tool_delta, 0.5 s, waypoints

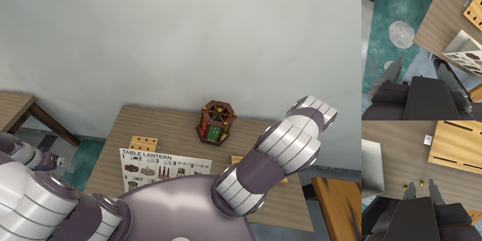R 277 820 187, 0 100 1, 97 0 26, 36. L -480 607 173, 1 100 -1, 98 -1 21, 94. Base. Camera 918, 0 83 56, 100 0 0

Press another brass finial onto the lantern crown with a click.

R455494542500500500500 L499500499501501500500 B500500500
